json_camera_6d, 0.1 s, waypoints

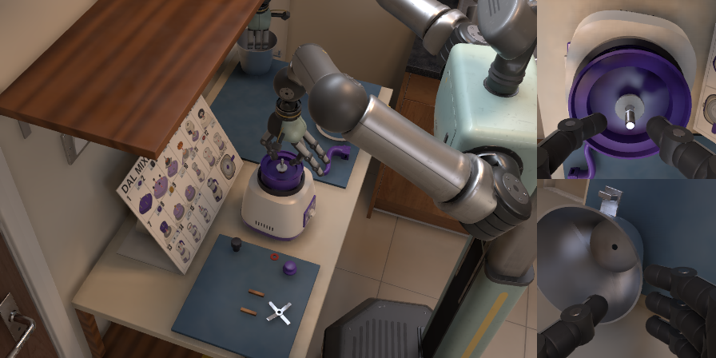R -38 -450 1918, -6 43 90, 5 90 -43, 28, tips 0 -24 145, 23 22 146, 0 22 147, -23 22 147. L 38 -53 1491, -5 67 74, -93 -30 22, 30, tips 0 25 145, 23 -102 129, 0 -23 147, -23 -102 129. Base. Camera 1291, 5 -67 -74
{"right": {"position": [-0.038, -0.450, 1.918], "rotation": [0.997, -0.021, 0.076, 0.052, 0.902, -0.430], "gripper": 0.028, "thumb": [0.000, -0.024, 0.145], "index": [0.023, 0.022, 0.146], "middle": [0.000, 0.022, 0.147], "ring": [-0.023, 0.022, 0.147]}, "left": {"position": [0.038, -0.053, 1.491], "rotation": [-0.367, 0.677, -0.637, -0.929, -0.301, 0.216], "gripper": 0.030, "thumb": [0.000, 0.025, 0.145], "index": [0.023, -0.102, 0.129], "middle": [0.000, -0.023, 0.147], "ring": [-0.023, -0.102, 0.129]}, "base": [0.000, 0.000, 0.000]}

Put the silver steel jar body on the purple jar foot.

{"right": {"position": [-0.042, -0.453, 1.921], "rotation": [0.996, -0.023, 0.085, 0.055, 0.917, -0.395], "gripper": 0.028, "thumb": [0.000, -0.023, 0.145], "index": [0.023, 0.021, 0.146], "middle": [0.000, 0.022, 0.147], "ring": [-0.023, 0.022, 0.147]}, "left": {"position": [0.040, -0.058, 1.455], "rotation": [-0.367, 0.677, -0.637, -0.929, -0.297, 0.219], "gripper": 0.031, "thumb": [0.000, 0.026, 0.145], "index": [0.023, -0.102, 0.129], "middle": [0.000, -0.023, 0.146], "ring": [-0.023, -0.102, 0.129]}, "base": [0.000, 0.000, 0.001]}
